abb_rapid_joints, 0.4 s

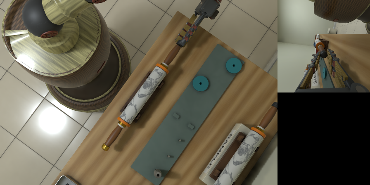R joints -53 55 23 70 -36 104 59, 423 259 65, -3 -98 -20, -22 20 -95, 27. Torso joints 245. Base. Camera 467 -99 1352, -6 7 -100, 83 56 -1
MoveAbsJ [-52.8,55.0,23.5,70.5,-35.6,103.6,59.3], vmax, fine, tool0;
g_MoveTo 26.9;
Set_torso [244.9];
Set_base [0.0,0.0,0.0];

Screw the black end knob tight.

MoveAbsJ [-52.8,53.7,26.1,68.7,-35.4,103.8,99.3], vmax, fine, tool0;
g_MoveTo 37.0;
Set_base [0.0,-0.1,0.0];
